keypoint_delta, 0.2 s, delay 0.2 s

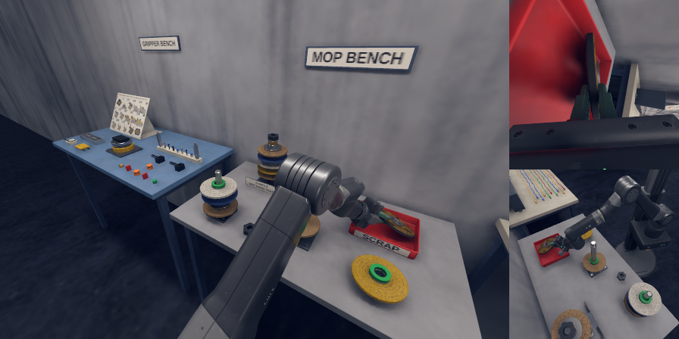R 491 564 607, 89 44 14, 44 -90 7, 12. Camera 633, 0 50 87, 100 0 0

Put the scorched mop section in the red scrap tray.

R497500500470548495512486502
